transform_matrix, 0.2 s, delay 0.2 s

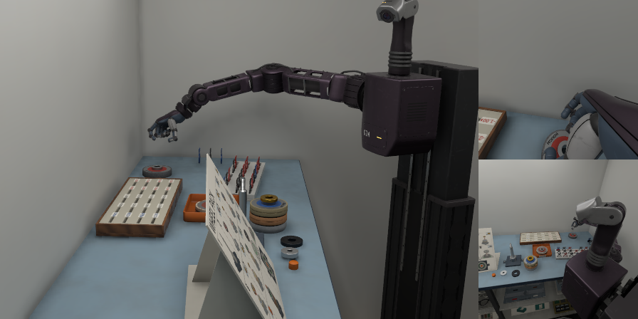R 629 -464 1025, 30 36 -88, 76 -65 -1, 29, tips 13 11 91, 13 68 91, 5 37 62, -8 34 55, -18 33 50. Base. Camera 1125 1409 1492, -37 -89 -26, -93 38 2
matrix: 0.580 0.756 0.304 0.629 0.665 -0.655 0.359 -0.464 0.471 -0.005 -0.882 1.025; gripper: 0.029; thumb: 0.013 0.011 0.091; index: 0.013 0.068 0.091; middle: 0.005 0.037 0.062; ring: -0.008 0.034 0.055; little: -0.018 0.033 0.050
base: 0.000 0.000 0.000

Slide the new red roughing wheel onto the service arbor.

matrix: 0.674 0.651 0.350 0.635 0.574 -0.759 0.307 -0.507 0.465 -0.006 -0.885 0.960; middle: 0.005 0.036 0.063
